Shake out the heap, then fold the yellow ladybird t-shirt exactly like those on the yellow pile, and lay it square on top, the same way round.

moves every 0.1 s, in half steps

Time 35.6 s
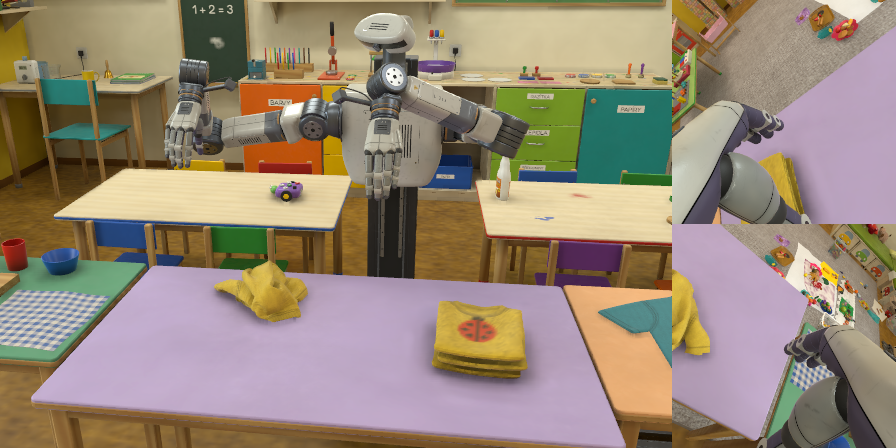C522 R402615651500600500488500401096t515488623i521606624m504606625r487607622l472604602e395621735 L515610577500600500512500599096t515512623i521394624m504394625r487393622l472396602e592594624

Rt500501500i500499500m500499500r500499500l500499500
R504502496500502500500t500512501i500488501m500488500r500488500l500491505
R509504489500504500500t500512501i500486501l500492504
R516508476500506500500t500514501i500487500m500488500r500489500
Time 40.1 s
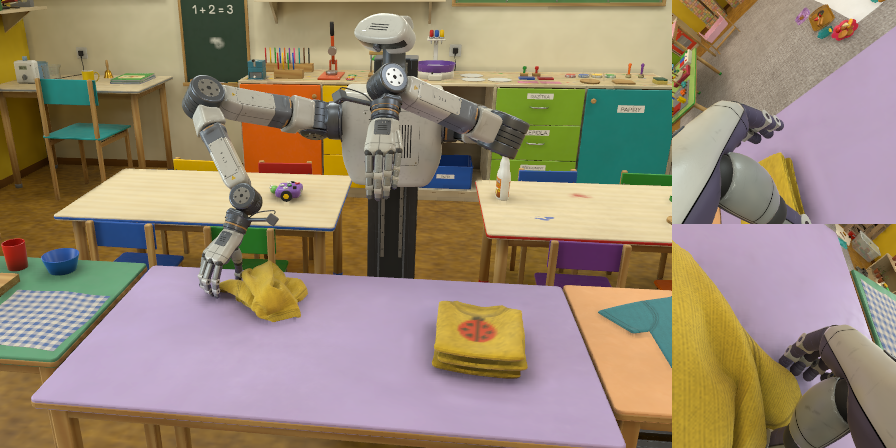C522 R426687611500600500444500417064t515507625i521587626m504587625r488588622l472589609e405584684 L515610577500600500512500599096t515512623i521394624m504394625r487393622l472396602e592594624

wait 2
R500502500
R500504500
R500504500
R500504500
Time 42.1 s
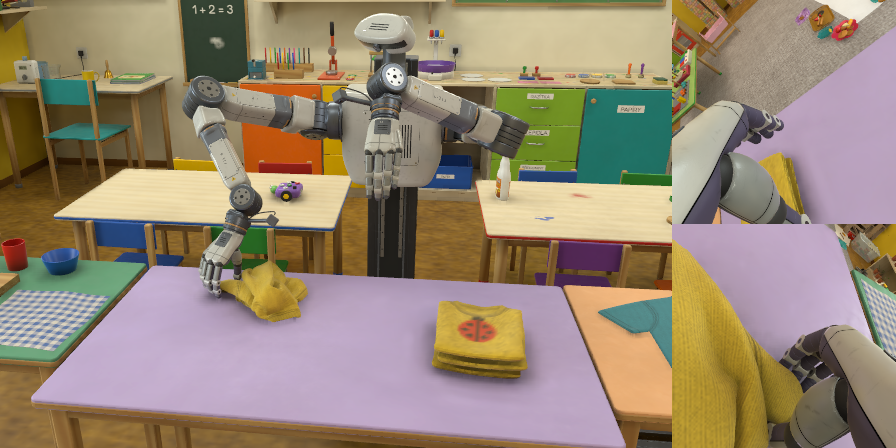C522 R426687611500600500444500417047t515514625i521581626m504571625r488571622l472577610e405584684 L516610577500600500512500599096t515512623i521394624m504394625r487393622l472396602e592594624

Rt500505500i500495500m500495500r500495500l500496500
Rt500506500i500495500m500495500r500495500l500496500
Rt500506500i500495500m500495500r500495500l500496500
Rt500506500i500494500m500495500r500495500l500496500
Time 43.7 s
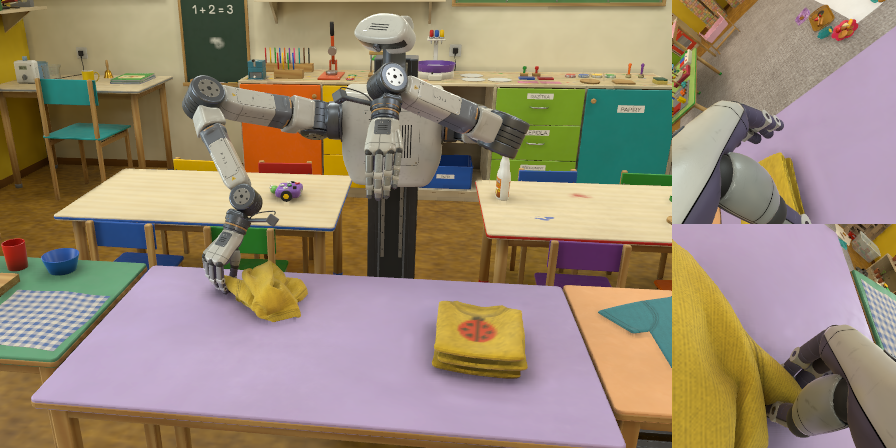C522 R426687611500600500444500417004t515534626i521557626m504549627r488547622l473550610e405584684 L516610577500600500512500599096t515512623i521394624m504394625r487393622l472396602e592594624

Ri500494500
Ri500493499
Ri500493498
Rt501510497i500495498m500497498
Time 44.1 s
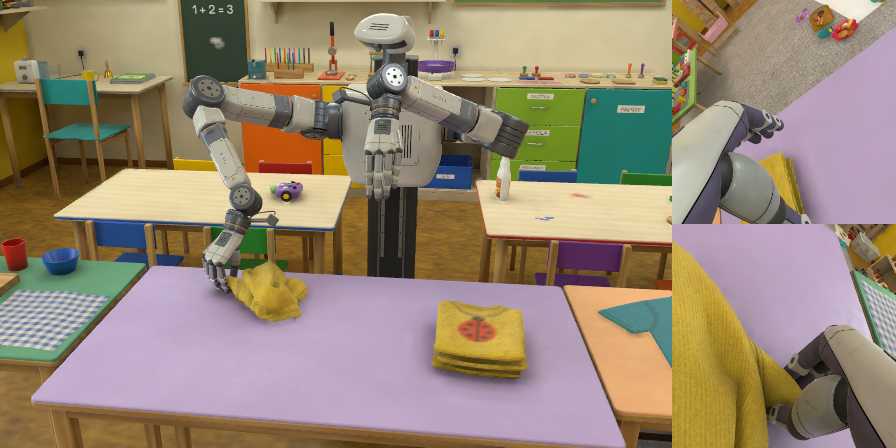C522 R426687611500600500444500417002t514533625i521551625m504548626r488547622l472549609e405584684 L516610577500600500512500599096t515512623i521394624m504394625r487393622l472396602e592594624

Rt502522493i499491496m501494497
Rt504532487i498486494m501491495
Rt504534486i498484493m501490495
hold
Rt505533485
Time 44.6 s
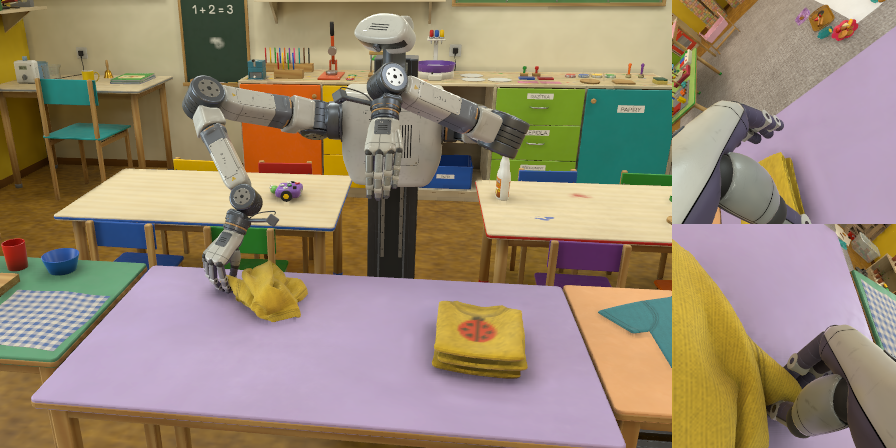C522 R426687611500600500444500417000t516535625i523551626m504549626r488547622l472549609e405584684 L516610577500600500512500599096t515512623i521394624m504394625r487393622l472396602e592594624

Rt504533485
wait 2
R499498501
R496488501
R496474501500498500500
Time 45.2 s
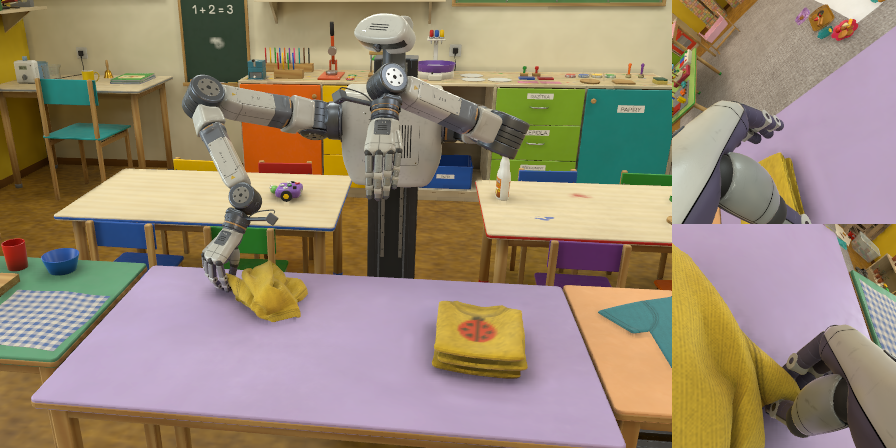C522 R425686611500600500444500417000t516536625i523551626m504549626r488547622l472549609e405584685 L515610577500600500512500599096t515512623i521394624m504394625r487393622l472396602e592594624

R496462501m501490494
R497452500500496500500
R497446500i496483492
R497444500500496500500
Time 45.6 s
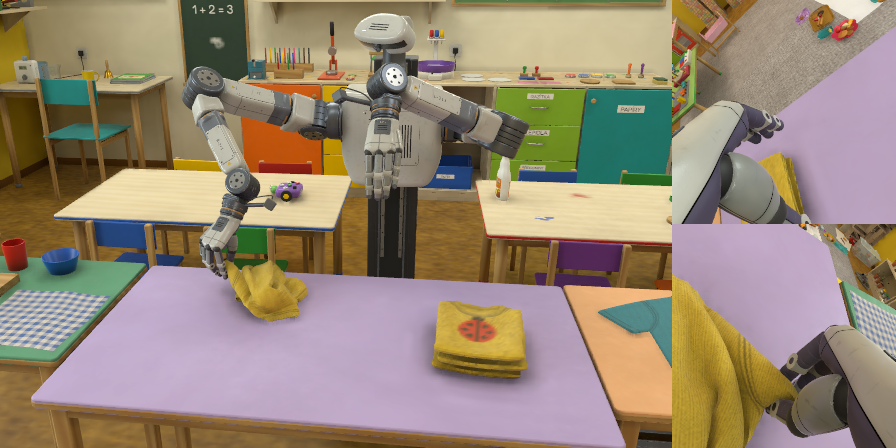C522 R425677611500600500446500416000t516536625i523551626m502548626r488547622l472549609e404579690 L515610577500600500512500599096t515512623i521394624m504394625r487393622l472396602e592594624

R497444500500496500500
R500444500500496500500
R500444500499496501500
R503444500499494501500
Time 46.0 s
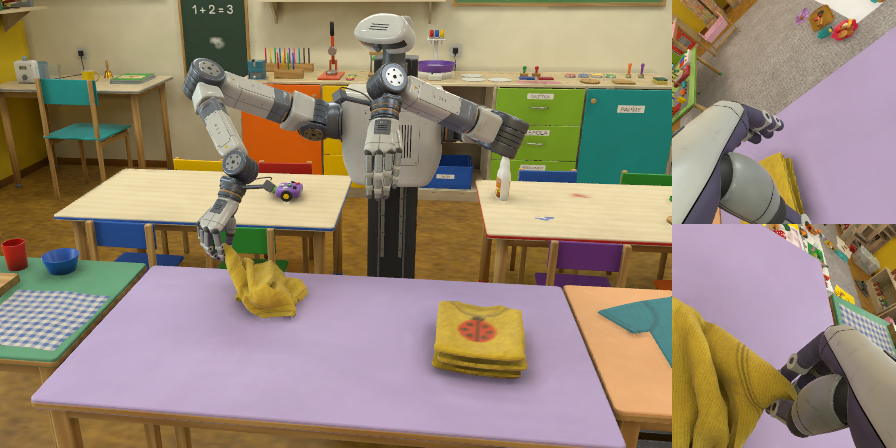C522 R425664611500600499449499414000t516536625i523552626m502548626r488547622l472549609e404574696 L515610577500600500512500599096t515512623i521394624m504394625r487393622l472396602e592594624

R504444499499494501500
R506446497497494503500
R507446496496492504500e505476520
R510444496494492503500
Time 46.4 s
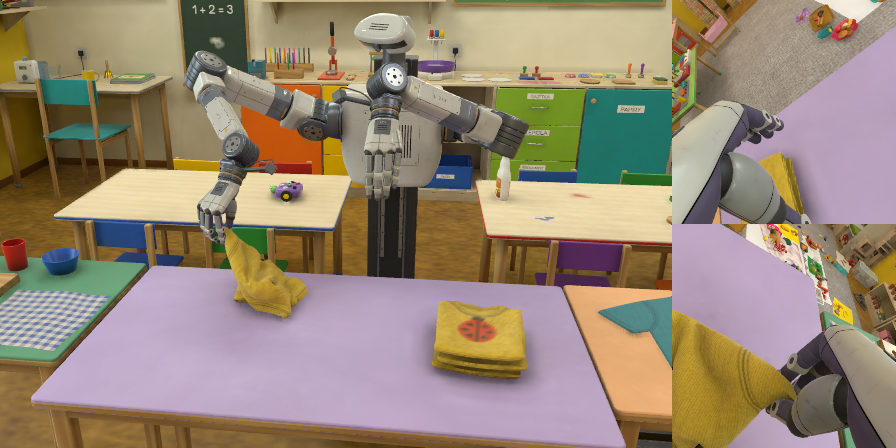C522 R426654611498600497453496412000t516536625i523552626m502548626r488547622l472549609e404570701 L515610577500600500512500599096t515512623i521394624m504394625r487393622l472396602e592594624

R513444496494492503500
R513446496493492504500
R513446496493490504500
R513450496491490503500
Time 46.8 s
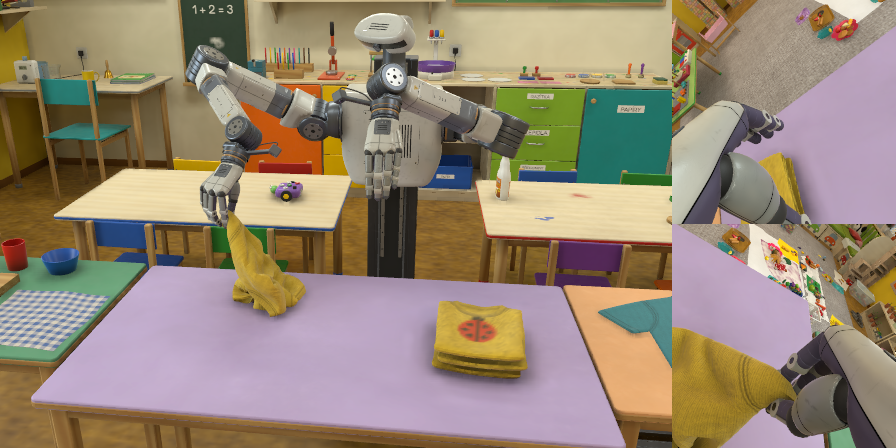C522 R428642610496600491459490409000t516536625i523552626m502548626r488547622l472549609e405566705 L515610577500600500512500599096t515512623i521394624m504394625r487393622l472396602e592594624

R513456496491492503500
R511468497494494503500
R509478497496496501500
hold
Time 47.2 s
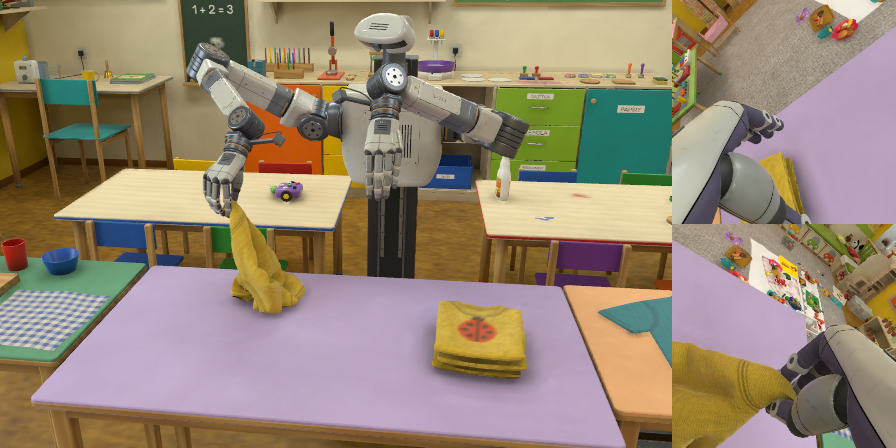C522 R431636609495599487463486408000t516536625i523552626m502548626r488547622l472549609e405565708 L516610577500600500512500599096t515512623i521394624m504394625r487393622l472396602e592594624

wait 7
R500498500
hold
hold
R501490499499498501500
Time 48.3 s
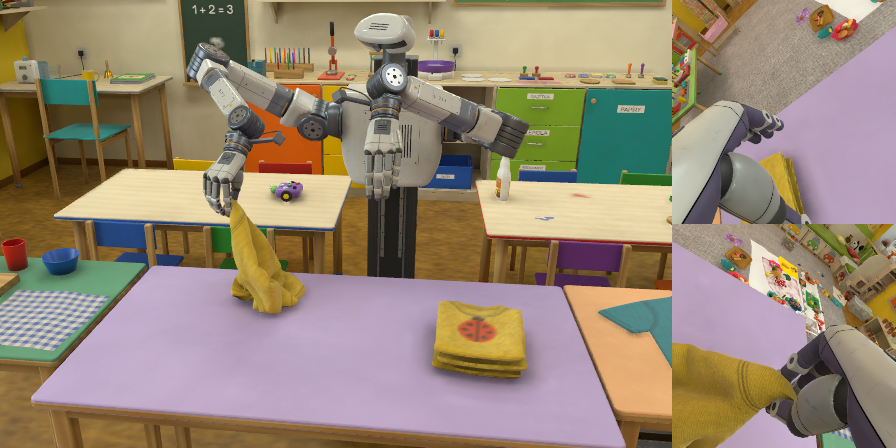C522 R431636609495599487463486408000t516536625i523552626m502548626r488547622l472549609e405565708 L515610577500600500512500599096t515512623i521394624m504394625r487393622l472396602e592594624

R506478497
R510460496496496501500
R514444495491494503500
R519430493490492504500
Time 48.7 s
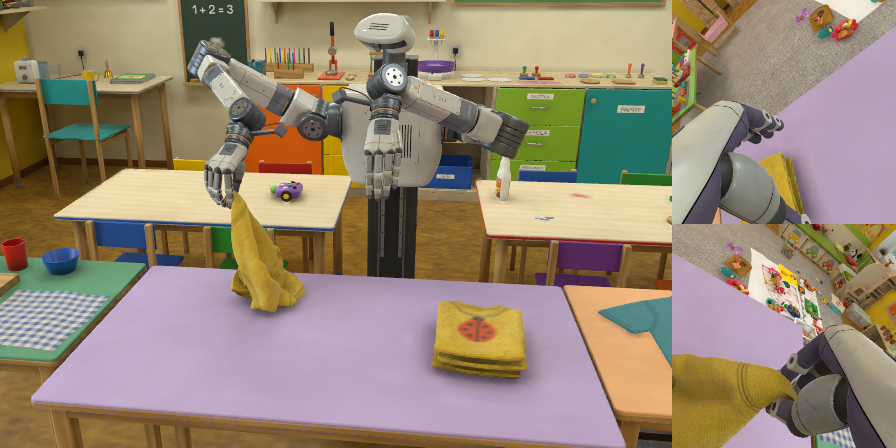C522 R432628608494598483466482408000t516537625i523552626m502548626r488547622l472549609e406563710 L515610577500600500512500599096t515512623i521394624m504394625r487393622l472396602e592594624

R520424492490492504500
R521422491490492504500
R521420491489492503500
R521420491489492503500
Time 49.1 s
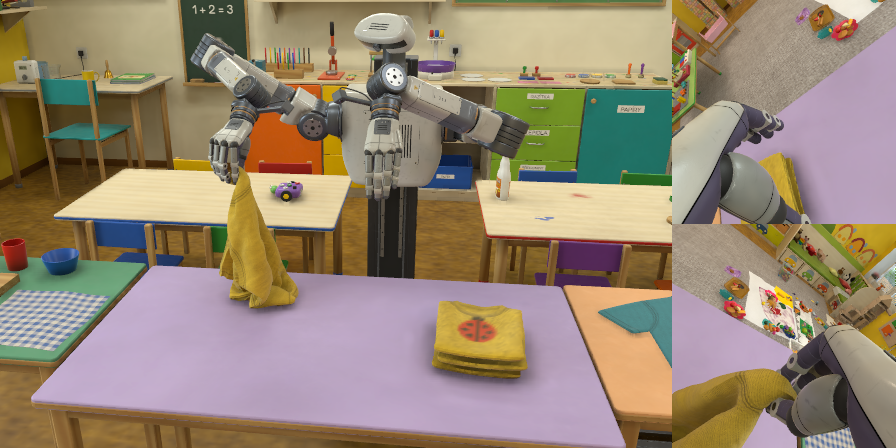C522 R436615606492597477471476407000t516537625i523552626m502548626r488547622l472549609e408559713 L515610577500600500512500599096t515512623i521394624m504394625r487393622l472396602e592594624

R520420492489492503500
R519420491489492503500
R519422491489492503500
R521422491489492503500
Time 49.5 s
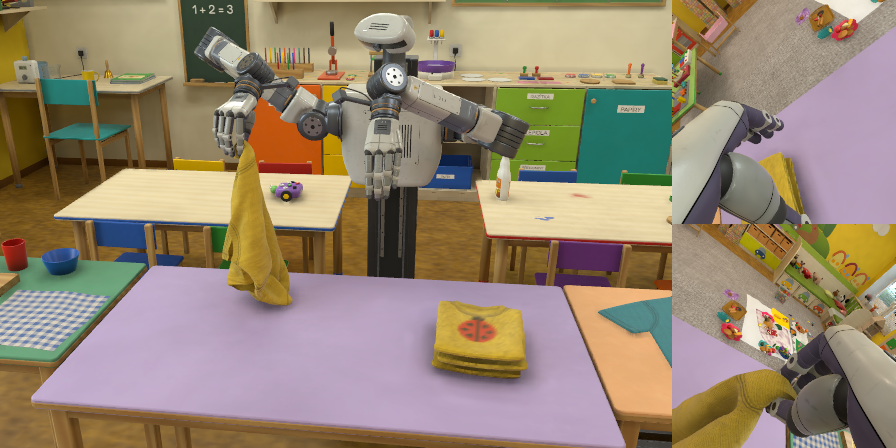C522 R440596604492594468477467408000t516537624i523552626m502548626r488547622l472549609e410555716 L515610577500600500512500599096t515512623i521394624m504394625r487393622l472396602e592594624

R521422491489492503500
R521420491489492503500
R519420491489492503500
R520420492487492501500
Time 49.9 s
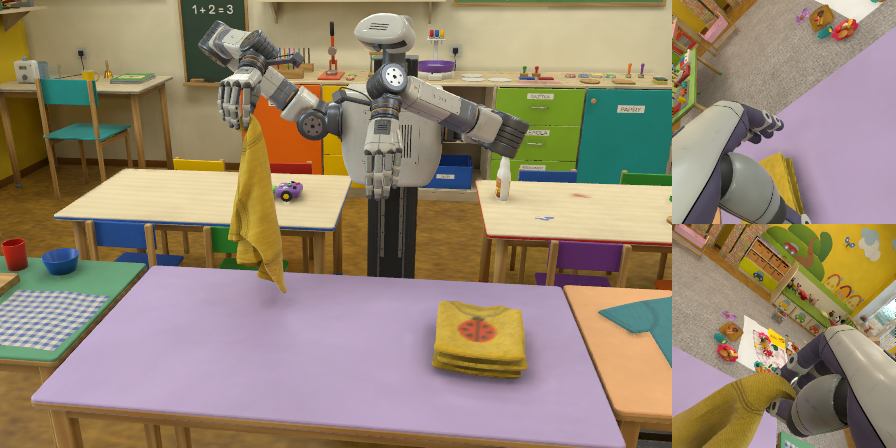C522 R444582602492592461482460410000t516537624i523552626m502548626r488547622l472549609e414551717 L515610577500600500512500599096t515512623i521394624m504394625r487393622l472396602e592594624

R520422492487492501500
R517428492489492503500
R516436493490494501500
R511454495493496501500
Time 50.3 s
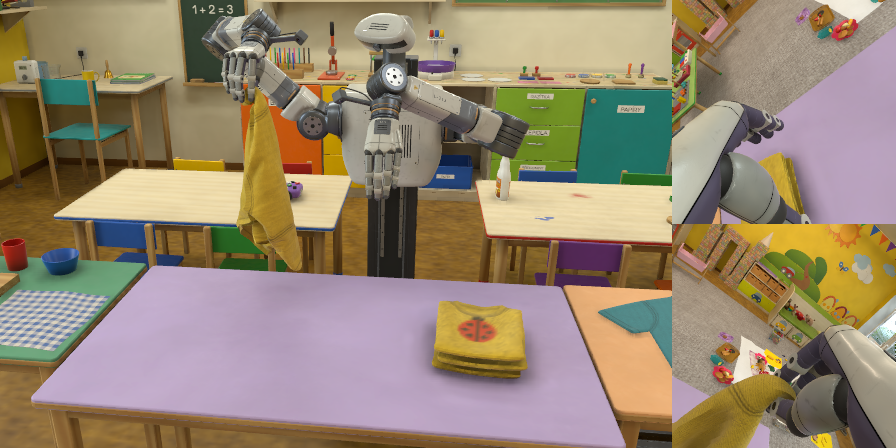C522 R448565600494588453488452413000t516537624i523552626m502548626r488547622l472549609e416548717 L515610577500600500512500599096t515512623i521394624m504394625r487393622l472396602e592594624

R510468496494496500500
R503484497
hold
hold
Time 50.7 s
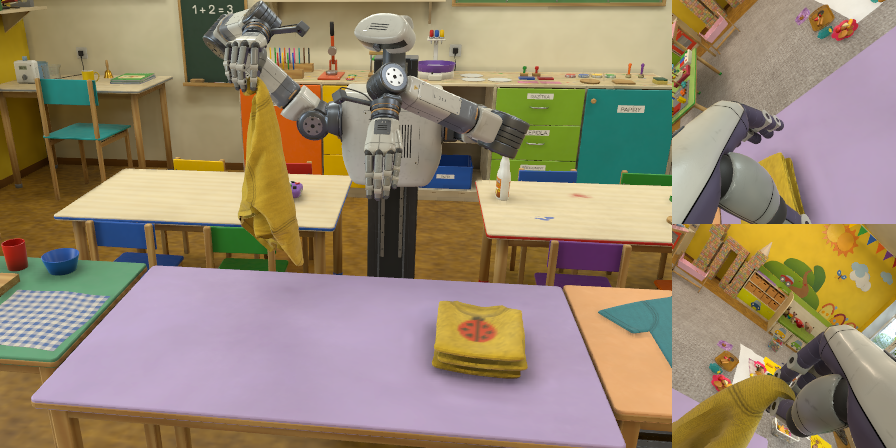C522 R450561599494587450490450414000t516537624i523552626m502548626r488547622l472549609e417548717 L515610577500600500512500599096t515512623i521394624m504394625r487393622l472396602e592594624

R500500500
hold
E507495
E528478
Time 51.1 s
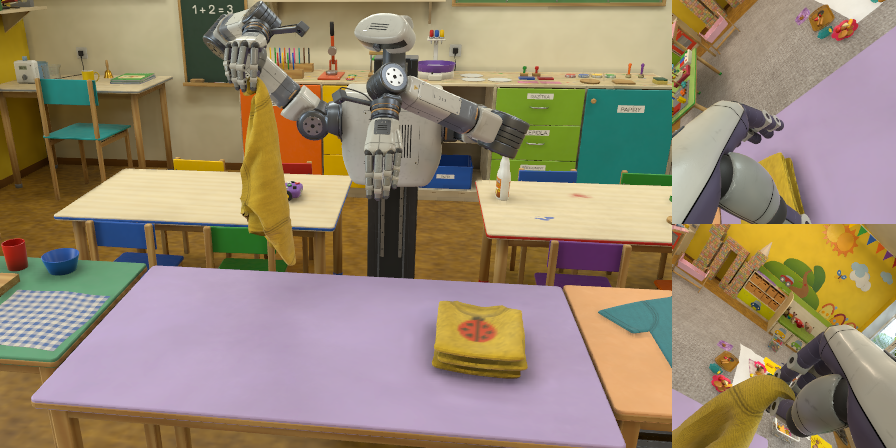C522 R449561599494587450490450414000t516537624i523552626m502548626r488547622l472549609e417548717 L515610577500600500512500599096t515512623i521394624m504394625r487393622l472396602e592594624

E554458
E570444
E566448
hold
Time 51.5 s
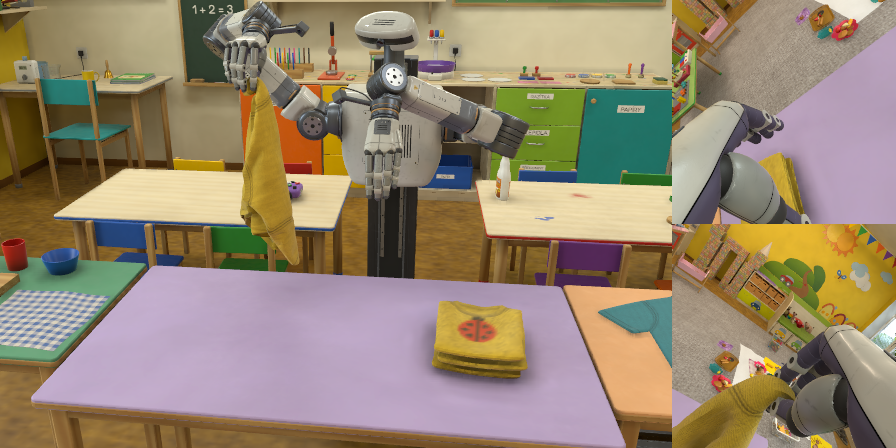C522 R449561599494587450490450414000t516537624i523552626m502548626r488547622l472549609e417548717 L515610577500600500512500599096t515512623i521394624m504394625r487393622l472396602e592594624

hold
hold
hold
hold
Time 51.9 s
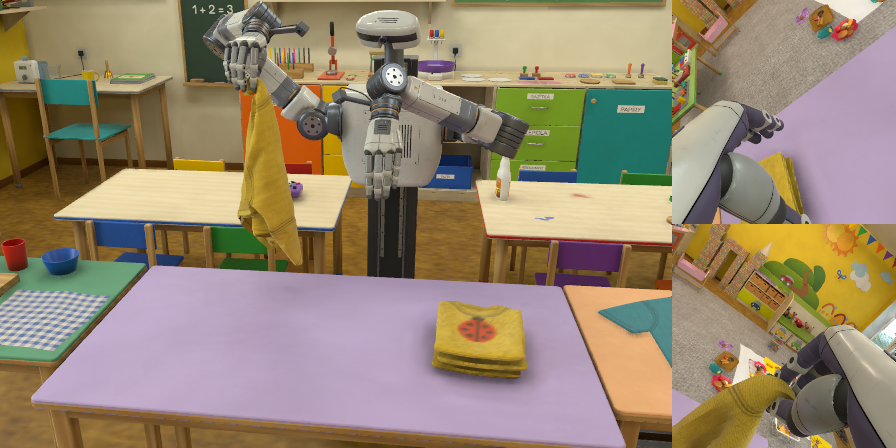C522 R449561599494587450490450414000t516537624i523552626m502548626r488547622l472549609e417548717 L515610577500600500512500599096t515512623i521394624m504394625r487393622l472396602e592594624

hold
hold
hold
hold
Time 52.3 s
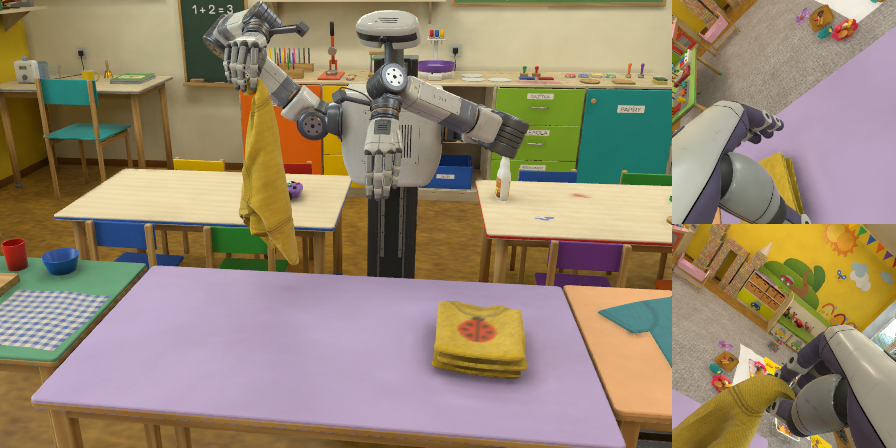C522 R449561599494587450490450414000t516537624i523552626m502548626r488547622l472549609e417548717 L515610577500600500512500599096t515512623i521394624m504394625r487393622l472396602e592594624

hold
hold
hold
hold
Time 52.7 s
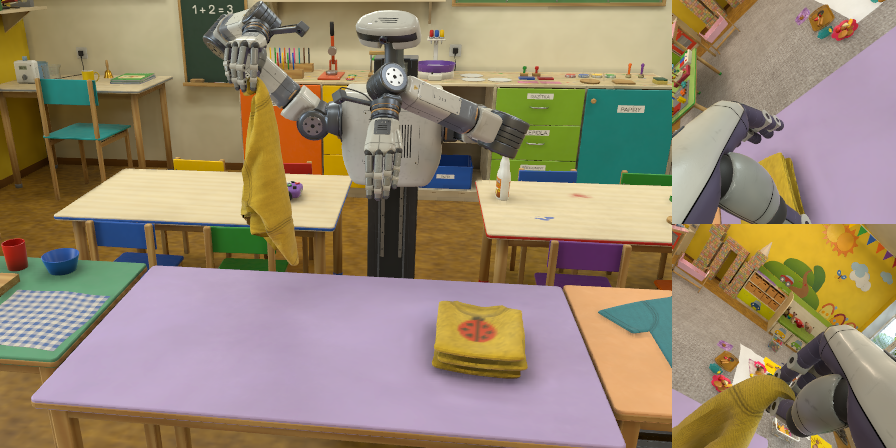C522 R449561599494587450490450414000t516537624i523552626m502548626r488547622l472549609e417548717 L515610577500600500512500599096t515512623i521394624m504394625r487393622l472396602e592594624

hold
hold
hold
hold
